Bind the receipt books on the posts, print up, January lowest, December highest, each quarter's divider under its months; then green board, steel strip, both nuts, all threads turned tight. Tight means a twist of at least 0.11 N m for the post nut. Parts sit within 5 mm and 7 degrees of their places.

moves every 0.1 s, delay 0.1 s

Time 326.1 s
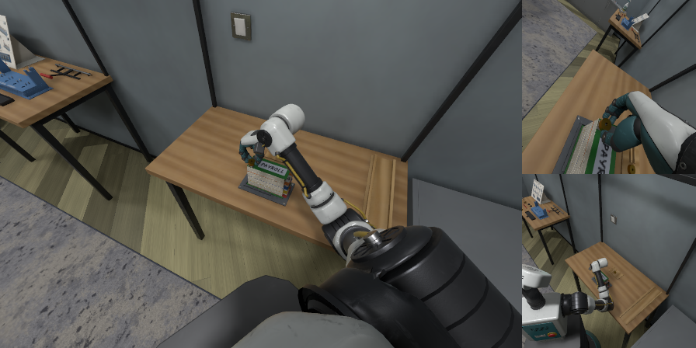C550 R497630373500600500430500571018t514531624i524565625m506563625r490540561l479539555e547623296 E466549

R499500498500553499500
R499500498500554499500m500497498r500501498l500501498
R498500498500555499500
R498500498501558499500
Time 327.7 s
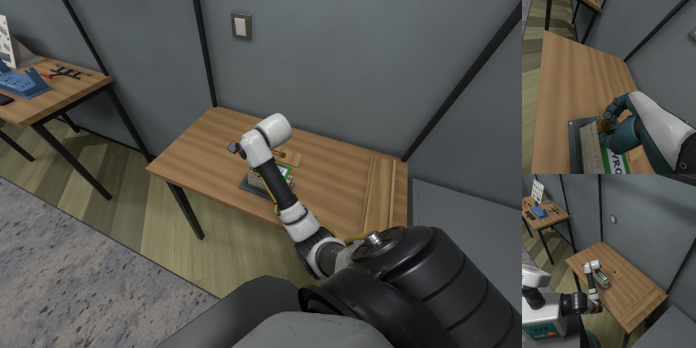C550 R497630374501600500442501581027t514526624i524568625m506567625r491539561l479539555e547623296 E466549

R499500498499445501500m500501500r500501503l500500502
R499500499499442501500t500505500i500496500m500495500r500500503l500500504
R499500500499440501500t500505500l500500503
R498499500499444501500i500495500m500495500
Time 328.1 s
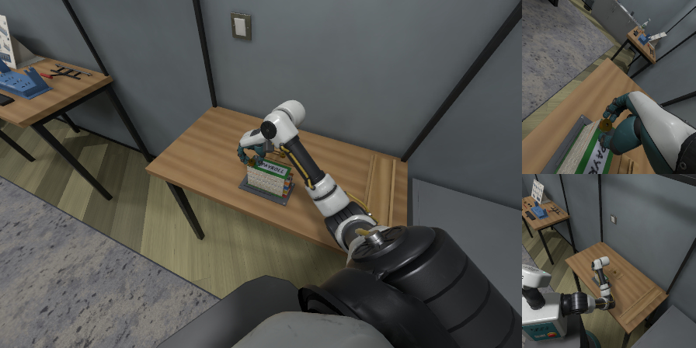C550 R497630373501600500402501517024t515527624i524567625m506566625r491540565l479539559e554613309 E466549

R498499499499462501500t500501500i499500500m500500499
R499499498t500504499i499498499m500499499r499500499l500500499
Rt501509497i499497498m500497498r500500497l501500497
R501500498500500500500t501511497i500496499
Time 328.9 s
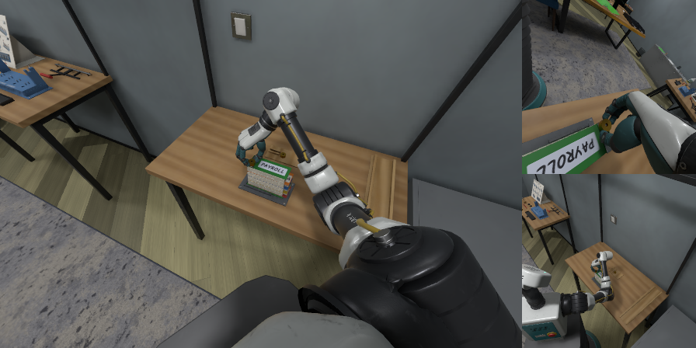C550 R497630374500600500403500475018t515530624i524564625m506563625r490540561l479539555e550610313 E466549

R501500497501552499500t501510497r500500497l500500498
R500500497501558500500
R500501498501557500500
R499501498501554500500t502509498m500495498r499501498l500501499
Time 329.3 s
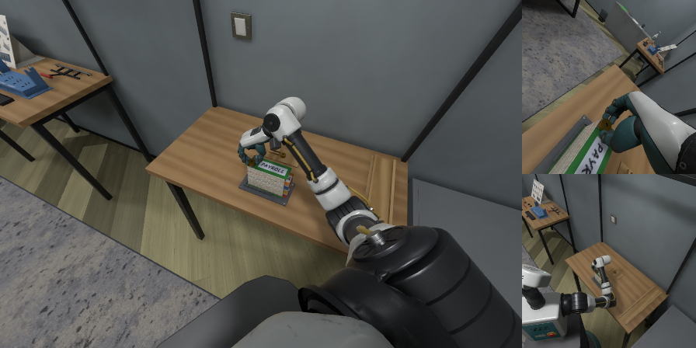C550 R497630373500600500410500543018t515531624i524564625m506563625r491540558l479539553e555618302 E466549

R499500498500553500500
R499500498500552500500
R499501498500552499500r500502499l500501499
R499501498500553498500
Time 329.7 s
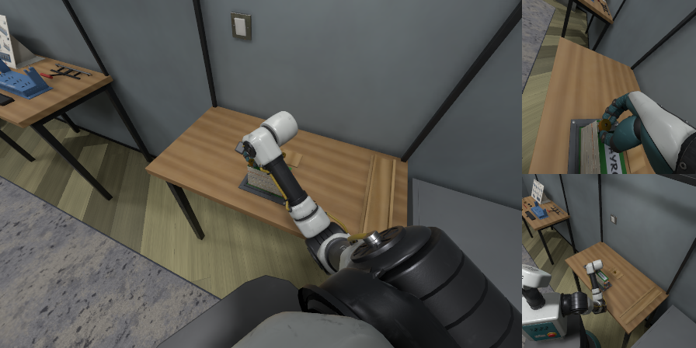C550 R497630373499600500461500592018t515530624i524564625m506563625r490540557l479540552e534627290 E466549

R498500498500556498500
R498500498500557498500
R498501498500557499500t501509498i499496499m500497499r500501499l500501500
R499500498501542499500t501504499i500499499m500499499
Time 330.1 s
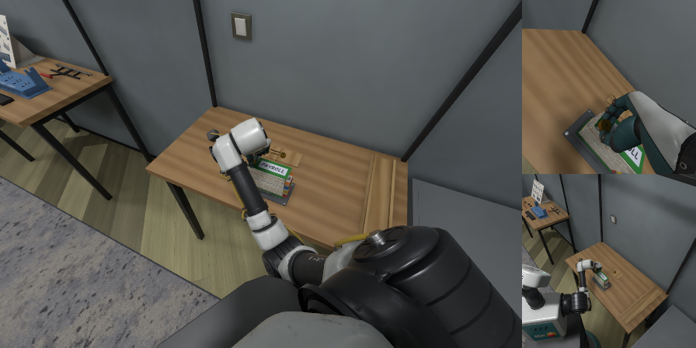C550 R497630373499600500535501594018t515530624i524564625m506562625r490542556l478541551e511625287 E466549

R499500498500521499500t500499500i500501500m500501500r500499500l500499500
R500500498500489499500t501497500i500503500m500503500r500499500l500499500
R500501499499461499500t501497500i500504500m500504500
R500501499500446500500i500503500
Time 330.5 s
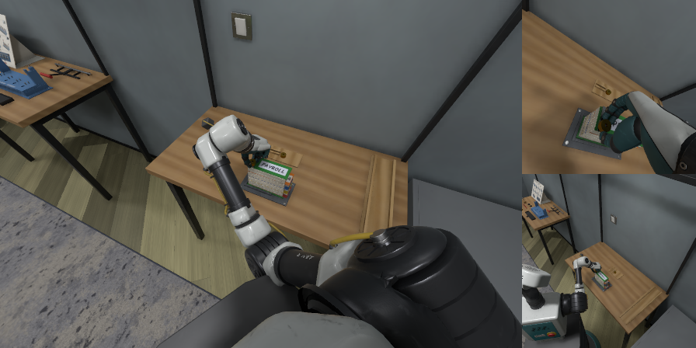C550 R498630373500600500548500588023t515527624i524565625m506564625r490541556l478541551e512625286 E466549

R500500499500442500500i500501500m500503500r500500501l501500501
R499500499500444500500t500499500r500499504l500500503
R498500499500445500500m500503501
R497500499500447500500i500501500r500499504l500500503
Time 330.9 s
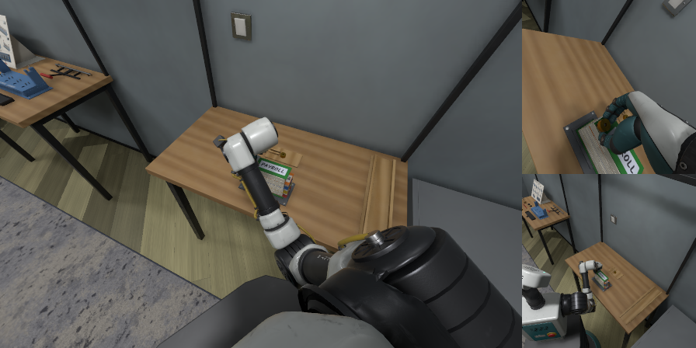C550 R497630374501600500473500596027t515526624i524567625m506567625r490541558l478541553e535627291 E466549

R498500498499448501500r500500504l500500503
R499500498499447501500r500500504l500500502
R499501499499444501500r500501503l501498503
R499500499499441501500t500505500i500497500m500495500r500500503l501498504
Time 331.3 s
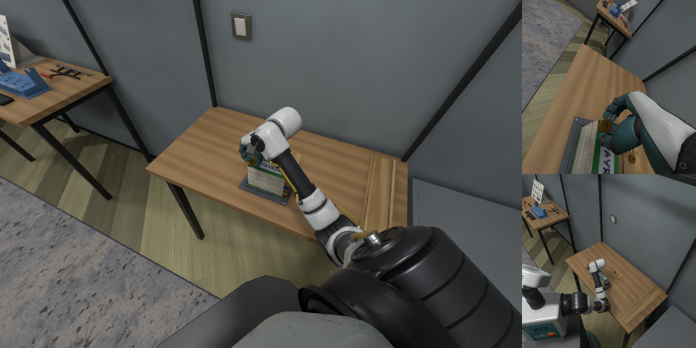C550 R497630373501600500416501554028t515526624i524568625m506568625r490540563l478541556e555617302 E466549

R499499500499440501500l501499503
R499499499499444501500m500495500
R498499498499465501500t500499500i500501500m500500499
R499499497500491501500t500503499i499499500m500499499l500500499
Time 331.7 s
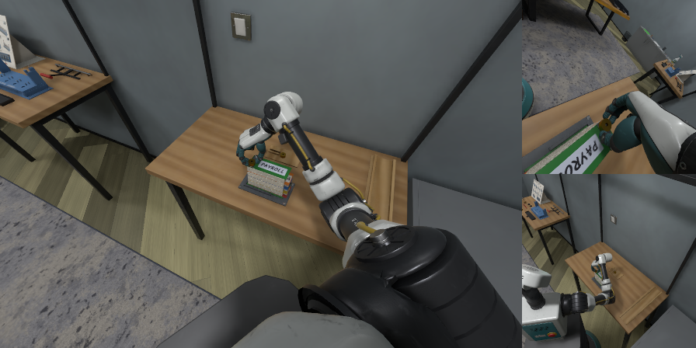C550 R497630374501600500402501479021t515530624i524566625m506564625r490540566l479539560e549610313 E466549

R501500498500523500500t500508498i499497500m500497499r500500497l500500497
R502501498500546500500t500511497i499496499m500496499l501500497
R500501497500557500500
R499500497501558500500t502509498i500494499m500495499r500500497l501501497
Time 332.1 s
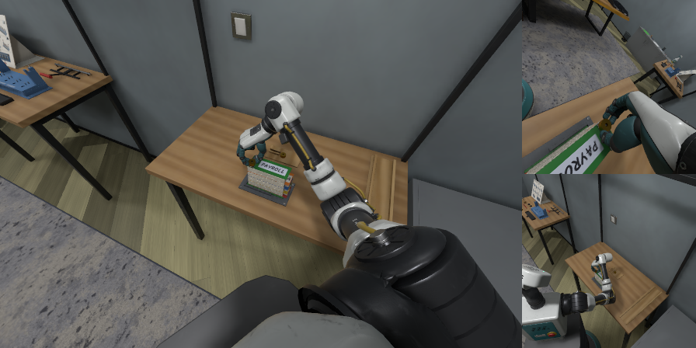C550 R497630373500600500401500515017t514532623i523566625m506563625r491540563l479539557e557614306 E466549

R498500498501556500500t503507498
R498500498501554500500m500495498r500500497
R498500498500552499500t503509498m500495498r499500497l500500498
R498500498500552499500l500500498
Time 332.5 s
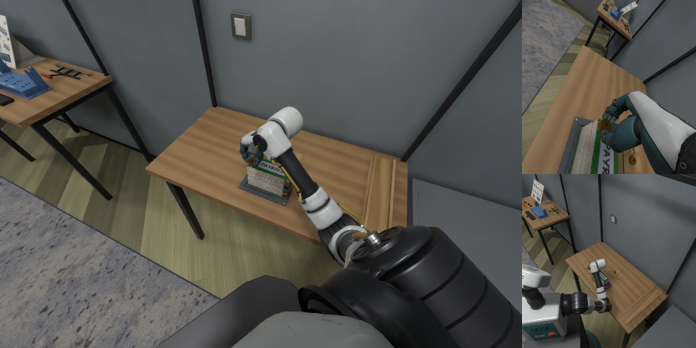C550 R497630373499600500439500579017t514531624i524564625m506561624r491540560l479540554e543625294 E466549

R498500498500553499500t503510498r500501497l500500498
R498500497501555499500
R498501497500556499500t504511497l500501499
R498501497500558499500
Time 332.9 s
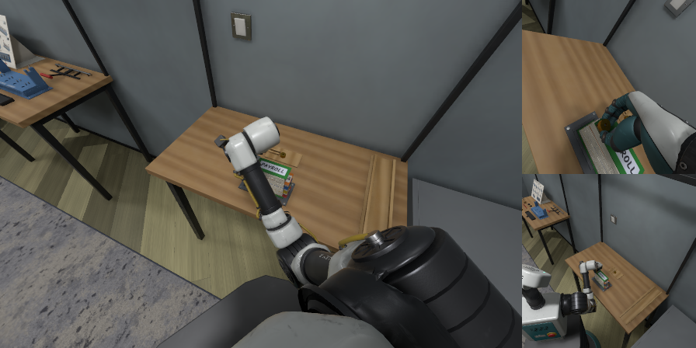C550 R497630373499600500509500600016t514531624i524564625m507561624r490541557l479540552e517627287 E466549

R498500498500550498500t502505499i499498500m500498500
R498500498500530498500t500501500i500499500m500499500l500499500
R498500499500503499500t500498500i500502500m500502500
R499501499500472500500t500496500i500504500m500504500
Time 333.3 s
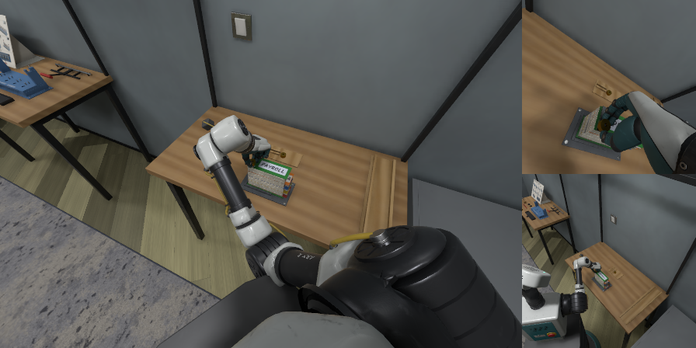C550 R498630373500600500560500580018t514530624i524564626m507561625r491541557l478540552e508623288 E466549

R500501499500451500500t501496500i500505500m500505500
R500500499500442500500i500502500
R499500499500442500500i500501500m500503500r500499502l501500502
R498500499500445500500t500499500m500503500
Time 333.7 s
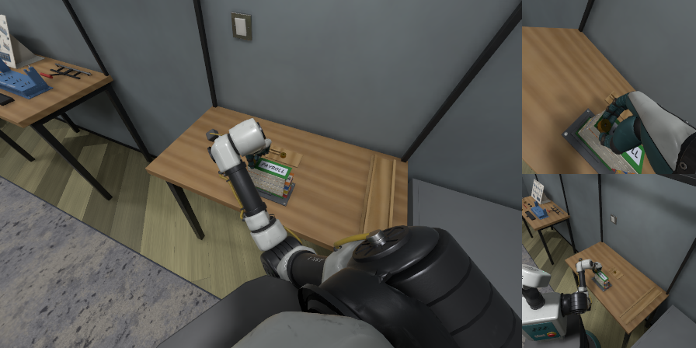C550 R497630373500600500499500600026t514526624i524568626m507565625r491541557l478540552e525628288 E466549

R498500499500446500500m500502500r500500504
R499500498500447500500r500500503l500500502
R499500498499448501500t501499500m500501501r499501505l500500504
R499501498499446501500
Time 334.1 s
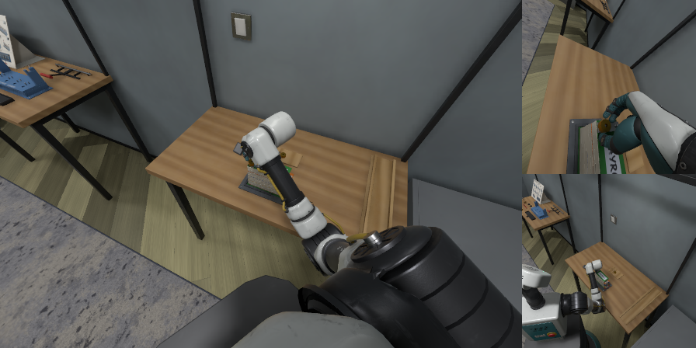C550 R497630373501600501432500573028t514526624i524568626m507568625r491540561l479540554e551622298 E466549

R499500499499443501500t501503500i500497500m500499501r500500504l500499504
R499500500499441501500t500505500i500494500m500495500
R499499500499441501500t500505500m500494500r500499502
R499499499499456501500t500501500i500499500m500498500
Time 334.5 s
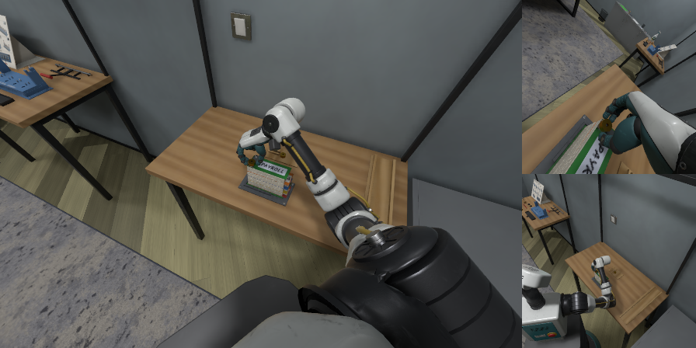C550 R497630374501600500400501503022t515528624i524565626m507566626r490540565l479539559e552611311 E466549

R499499498500478501500t500505499i499497499m500498499r500500499
R500500498500494500500t501509497i499495498m499497498r500500497l501501498
Rt501511497m499496498
Rt501511497i499493498m500496498r500500497l501501497
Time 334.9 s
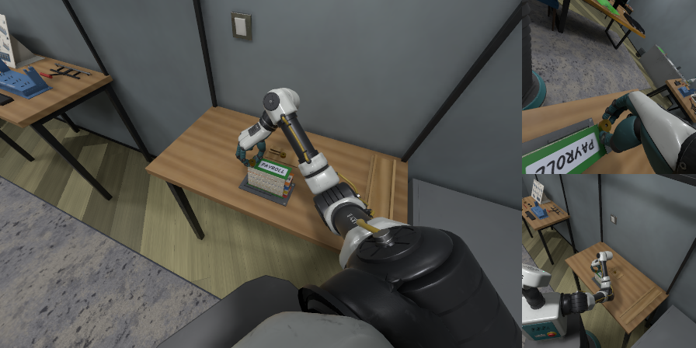C550 R497630374500600500404500474018t515531624i524564625m506562624r490540564l479539558e549610314 E466549

R500500498500507500500t501509498r500500497
R500500498500528499500t501508498m500497499l500500498
R501500498500548499500t501506499i499495499m500499500r500500497l500500498
R500500498501557500500l500500498
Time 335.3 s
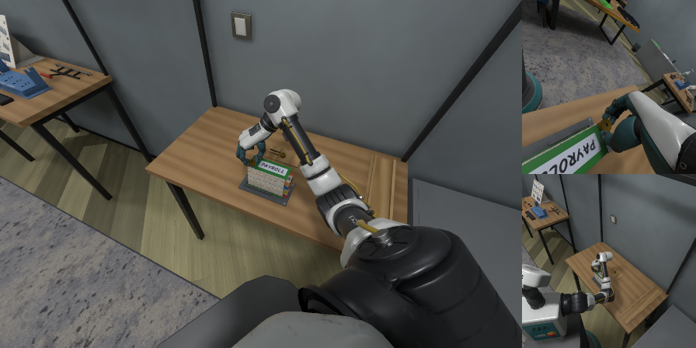C550 R497630373501600499400501498017t514531624i524564625m506562624r490540561l479540555e555612309 E466549

R500500498501557500500t502507499m500498500r500501497l500501498
R499500498501556500500t502508498i499493498m500497499l500501498
R499500498501553500500t502509498m500496499r500501498l500501498
R499500498501552500500t502508498m500497499r500501498l500501498
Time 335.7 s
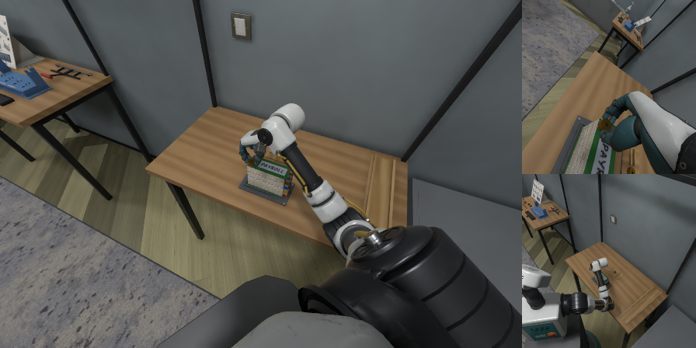C550 R497630374500600500427500569017t515531624i524564626m506562625r490541558l479541553e548623296 E466549

R499500498500552499500t501507498i499494498m500498499
R499500498500553499500t501506498i499495499r499501499
R499500498500554499500i499496499m500499500r499501499
R499501497500556499500t502507498r499501500
